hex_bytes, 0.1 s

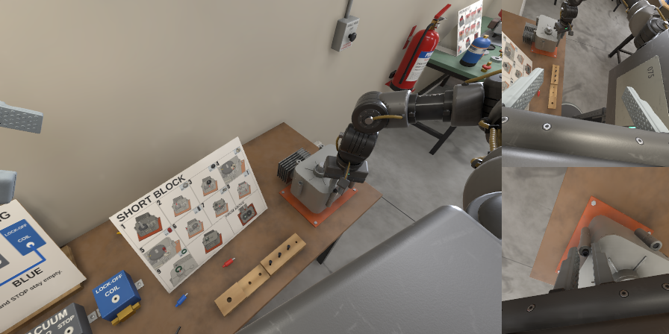R 266 636 443, -1 100 -1, -98 0 20, 18. L -192 141 140, 78 56 26, 47 -26 -84, 110. Base. Camera 805, 0 77 64, 100 0 0

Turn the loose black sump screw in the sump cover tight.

8047FC8027E6806795C95800800800800800800000800800800
